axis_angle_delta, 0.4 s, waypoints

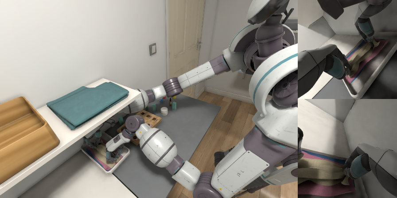R 909 172 45, 11 11 -99, 70 70 15, 0, tips 21 48 152, 29 67 154, 6 67 153. L 734 215 40, 11 11 -99, -69 -71 -15, 0, tips 21 -53 151, 30 -67 154, 6 -68 154. Base. Camera 356 604 755, 27 -78 -57, -96 -27 -9

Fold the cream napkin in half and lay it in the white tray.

right position: -0.1 -0.1 1.5; rotation: 0.67 -0.74 0.01 3.8; thumb: 0.2 1.4 -0.5; index: 0.0 -1.0 -0.4; middle: 0.0 -0.3 -0.2
left position: 0.1 0.1 1.0; rotation: 0.79 -0.59 -0.17 2.8; gripper: 0.0; thumb: 0.1 -0.2 -0.1; index: 0.0 0.2 -0.1; middle: 0.0 0.0 0.0
base: 0.0 0.0 0.0
